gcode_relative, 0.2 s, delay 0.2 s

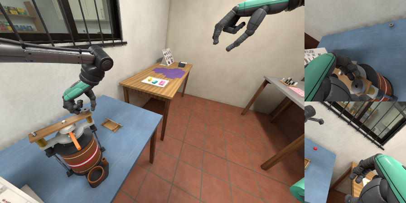R 434 -375 548, 28 20 -94, 77 54 35, 30, tips 15 24 124, 24 69 126, 6 69 125, -10 40 66, -22 39 59. L 535 116 299, 0 0 -100, -6 -100 0, 38, tips 15 -20 124, 24 -73 126, 6 -73 126, -10 -40 66, -21 -39 59. Base. Head -19 27. Camera 145 -30 568, 78 -29 -56, -32 -95 4

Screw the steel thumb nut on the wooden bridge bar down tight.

T2 G91 G1 X0.0 Y0.0 Z0.0 A0.0 B0.0 C0.0 S29.7
T2 M100 (thumb) 0.1 -3.9 1.0
T2 M100 (index) 0.0 5.1 0.0
T2 M100 (middle) 0.0 6.2 -0.1
